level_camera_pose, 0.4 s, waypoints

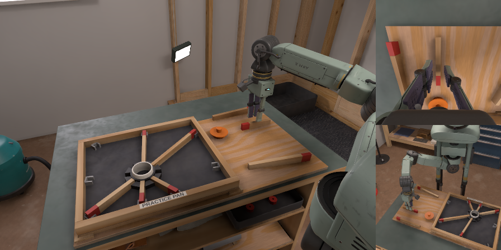R 237 478 785, 0 100 0, 33 0 -95, 25. Base. Camera 545, -2 55 84, 100 3 0
R559620446500600500533500405025 B500500500

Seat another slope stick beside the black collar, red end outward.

R559627446500600500533500405025
